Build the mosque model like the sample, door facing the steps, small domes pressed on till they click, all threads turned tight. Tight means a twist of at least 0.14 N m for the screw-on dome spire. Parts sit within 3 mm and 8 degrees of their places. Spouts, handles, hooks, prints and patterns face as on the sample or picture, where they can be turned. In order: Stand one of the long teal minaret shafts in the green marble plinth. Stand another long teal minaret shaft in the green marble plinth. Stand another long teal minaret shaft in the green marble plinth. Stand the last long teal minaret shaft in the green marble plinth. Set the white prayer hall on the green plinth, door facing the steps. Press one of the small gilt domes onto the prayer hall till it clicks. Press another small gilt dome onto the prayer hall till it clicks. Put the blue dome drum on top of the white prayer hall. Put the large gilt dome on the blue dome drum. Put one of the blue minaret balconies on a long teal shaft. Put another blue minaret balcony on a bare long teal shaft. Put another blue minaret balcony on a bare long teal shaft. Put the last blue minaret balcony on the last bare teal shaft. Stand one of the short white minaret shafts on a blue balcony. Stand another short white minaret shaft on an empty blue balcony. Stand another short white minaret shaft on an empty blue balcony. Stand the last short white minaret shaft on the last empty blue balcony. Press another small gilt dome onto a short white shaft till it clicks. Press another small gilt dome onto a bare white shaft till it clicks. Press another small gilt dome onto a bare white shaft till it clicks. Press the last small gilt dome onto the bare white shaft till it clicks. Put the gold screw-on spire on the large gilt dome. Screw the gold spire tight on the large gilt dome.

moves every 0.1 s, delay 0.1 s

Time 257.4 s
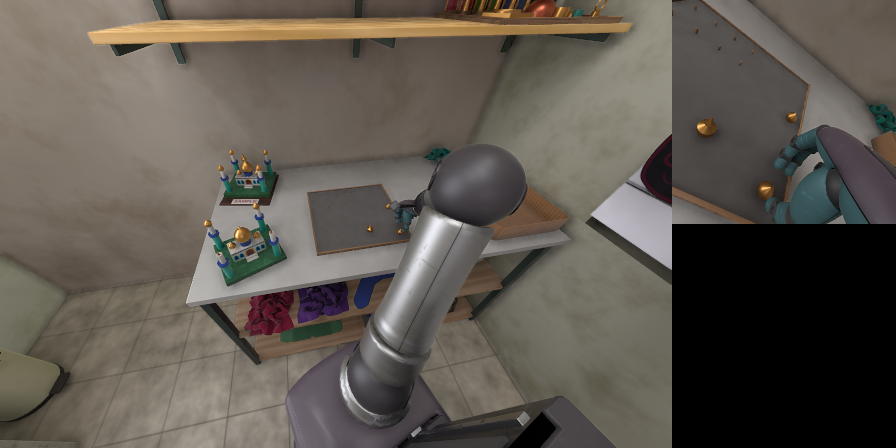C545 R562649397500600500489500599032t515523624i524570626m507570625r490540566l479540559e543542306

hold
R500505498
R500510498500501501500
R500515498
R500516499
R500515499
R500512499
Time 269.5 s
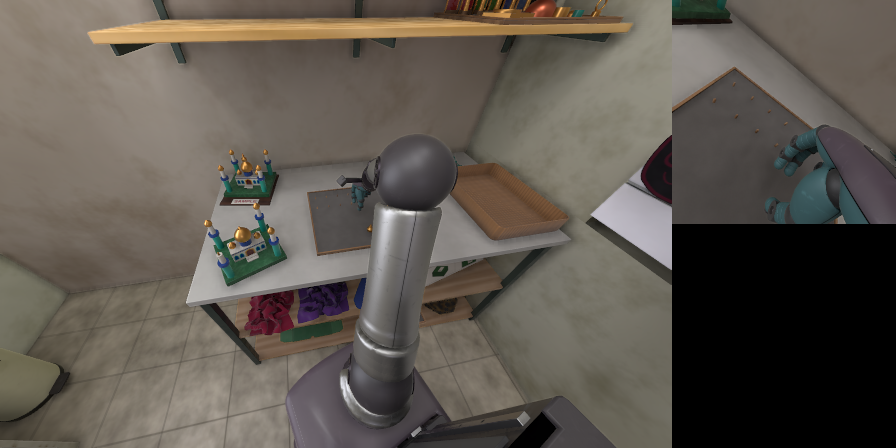C545 R526640417499600500482500598032t515523624i524570626m507570625r490540566l479539560e528543314

R562515534500507499500
R560515532501507499500
R555514529501506499500
R549513526501504500500
R539513521
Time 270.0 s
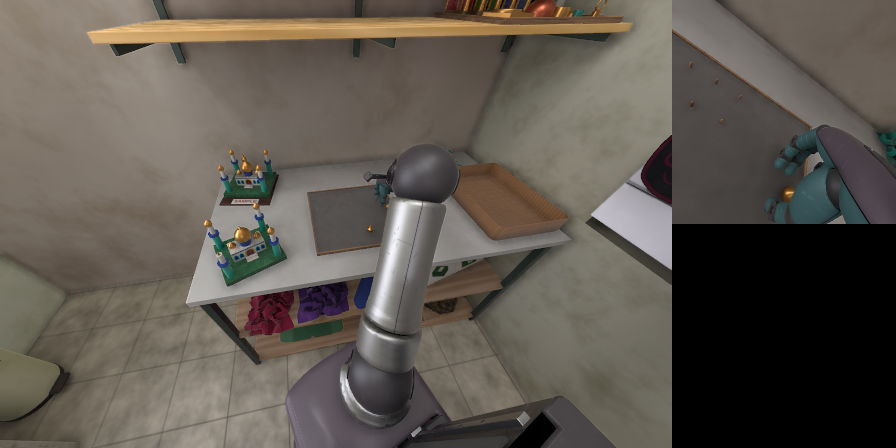C545 R549646430500600500491500600032t515523624i524570626m507570625r490540566l479539560e537553327

R529512515
R517508508
R508504503
hold
hold
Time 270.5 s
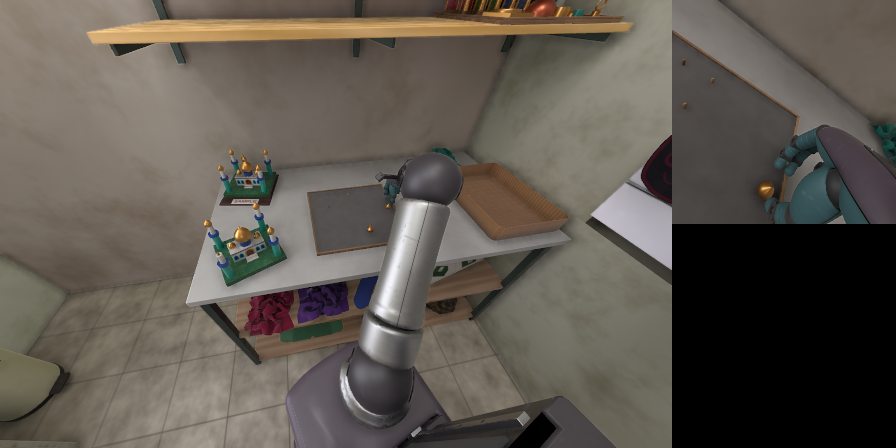C545 R557649434500600500491500600032t515523624i524570626m507570625r490540566l479539560e541558331

hold
hold
hold
R499499498
R498498498
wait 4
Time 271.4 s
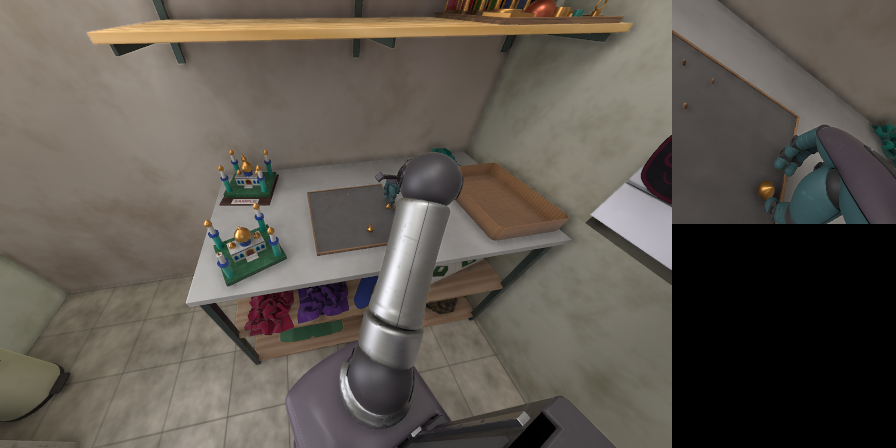C545 R557649434500600500491500600032t515523624i524570626m507570625r490540566l479539560e541558330

R500505499500501500500
R500510499
R500515499
R500516499
R500514499
R500511499
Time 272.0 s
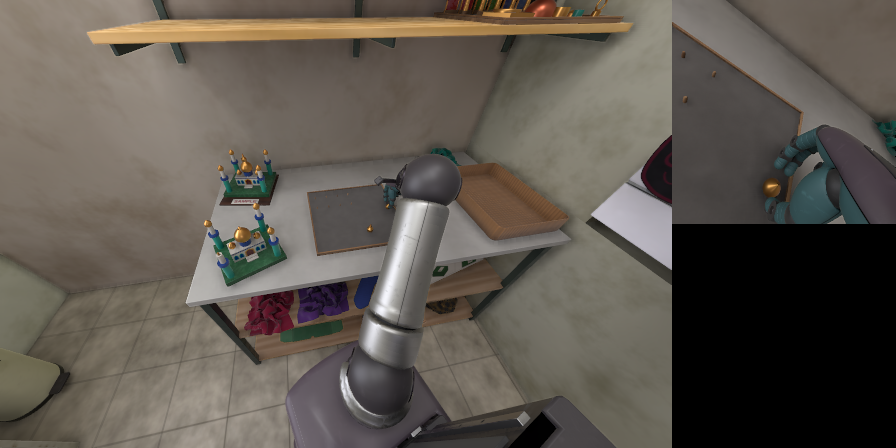C545 R557654434500600500492500600032t515523624i524570626m506570625r490540566l479539560e542559332

hold
hold
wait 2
Rt500505500i500494500m500495500
hold
Rt500505500i500494500m500495500
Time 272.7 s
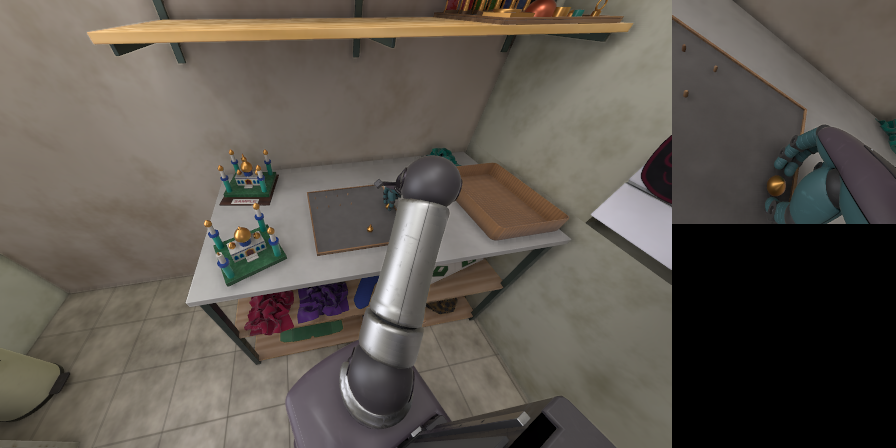C545 R557656434500600500492500600027t515525624i524568626m506568625r490540566l479539560e543560333

Rt500504500i500494500m500495500
Rt500504500i500494500m500495500
Rt500504500i500493500m500495500
Rt500502500m500495500
Rt500499500i500499499m500494500
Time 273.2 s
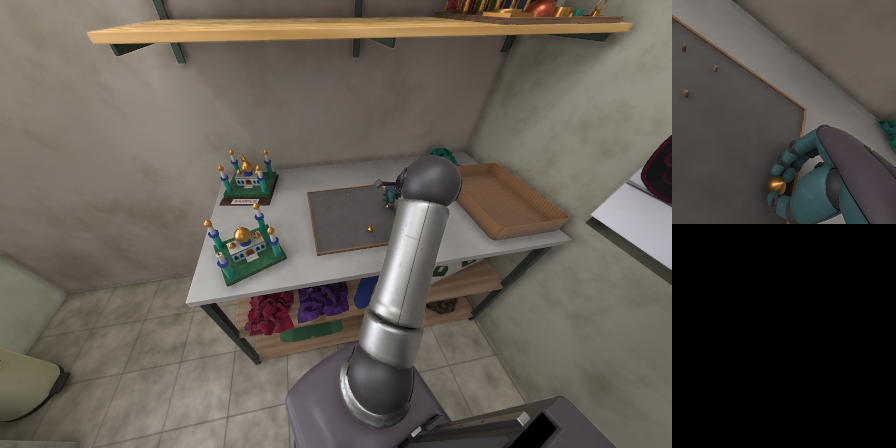C545 R557656434500600500492500600016t515530625i524560626m506561626r490540566l479539560e543560333

Rt500505499i499496499m500499499
Rt501511497i499495498m500498498r500501498l500501498
Rt501513497i499494498r500500497l501500497
Rt501511497m499497498r500500497
R499494498i499494498m499496498r500500497l501500497
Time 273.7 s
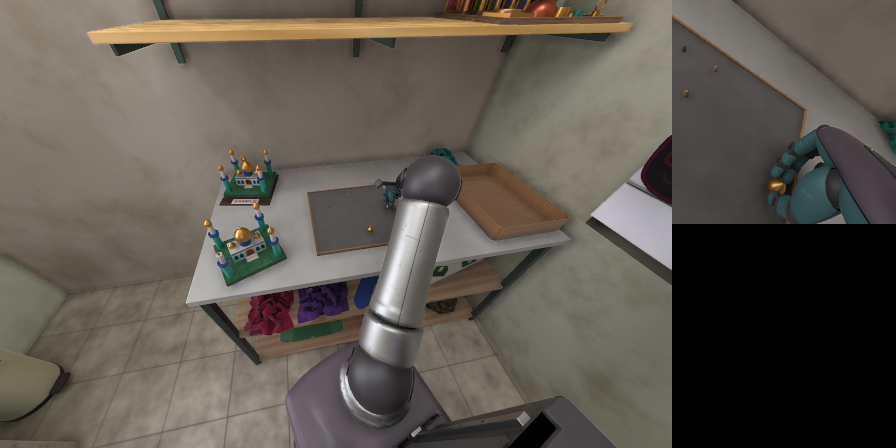C545 R557656434500600500492500600013t515531624i524558626m507560625r490540564l479539558e543560333

R497482498r500500497
R488472493t502511497i499493498r500500497l500500498
R472467485500499500500r500500497l500500498
R456469475500497500500m500495499l500500498
R445473469500495500500r500501497l500501498
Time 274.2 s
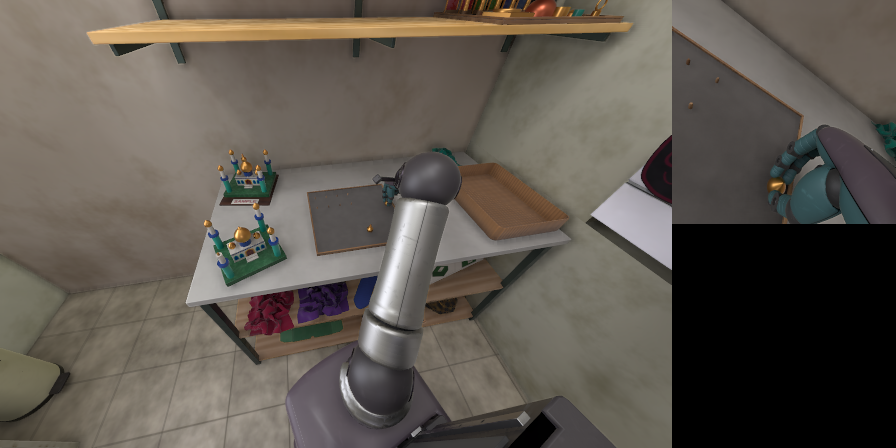C545 R552648431500600500492500600012t515531624i525558626m506560625r491540560l479539554e537554327

R440476466500493500500t502511497l500501498
R438478465500492500500t502512497i498492498m500496498
R438479465499492500500t502513496i498492497m500495497r499501498l500501499
R438479464499492500500t502514496l500501499
R438480464499492500500i498492497r499501499
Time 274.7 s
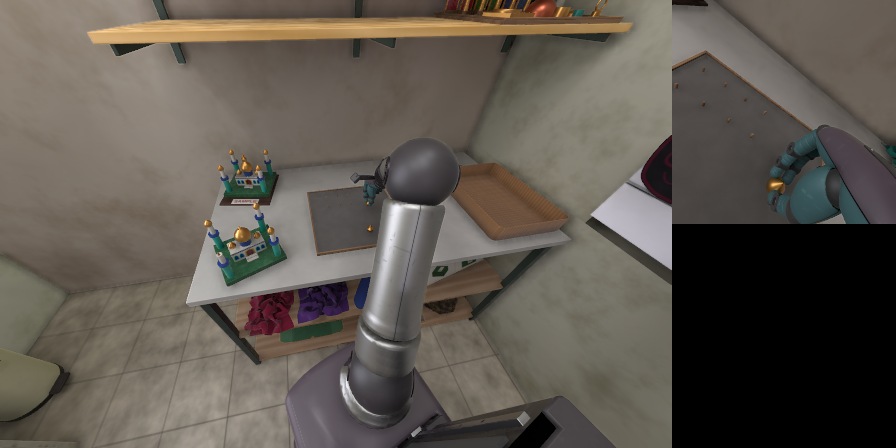C545 R528639418500600500483500598012t515531624i524557626m506559625r490541557l479541552e528543314

R438479463500491500500m500495498r500502499l500501499
R439479463500491500500
R439479463500491500500
R439479463500491500500
R439480463500491500500
